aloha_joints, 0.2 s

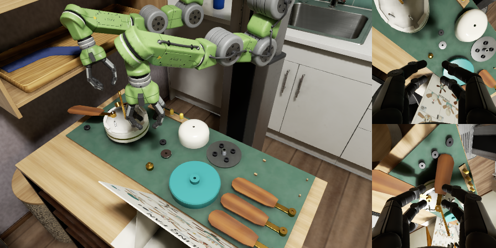R joints 4 10 73 29 132 159 -47, 555 -148 170, -9 34 -94, -94 27 19, 31, tips 18 -23 147, 18 24 147, -18 23 146, -18 -24 147. L joints 0 10 88 17 113 158 80, 562 191 221, -2 -3 -100, -84 54 0, 29, tips 19 23 146, 18 -22 146, -18 -22 147, -18 22 146. Torso joints 734. Base. Camera 812 760 786, -41 -59 -69, -81 59 -3
[0.002, 0.180, 1.537, 0.300, 1.980, 2.750, 1.395, 0.23, 0.019, 0.023, 0.146, 0.018, -0.022, 0.146, -0.018, -0.022, 0.147, -0.018, 0.022, 0.146, 0.071, 0.168, 1.275, 0.502, 2.308, 2.772, -0.823, 0.25, 0.018, -0.023, 0.147, 0.018, 0.024, 0.147, -0.018, 0.023, 0.146, -0.018, -0.024, 0.147, 0.734, 0.000, 0.000, 0.000]

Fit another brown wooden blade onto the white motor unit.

[0.116, 0.129, 1.537, 0.337, 2.002, 2.714, 1.397, 0.23, 0.019, 0.023, 0.146, 0.018, -0.023, 0.147, -0.018, -0.022, 0.146, -0.018, 0.022, 0.146, 0.080, 0.112, 1.306, 0.492, 2.582, 2.596, -0.553, 0.25, 0.018, -0.024, 0.146, 0.018, 0.024, 0.146, -0.018, 0.023, 0.147, -0.018, -0.023, 0.147, 0.733, 0.000, 0.000, 0.000]
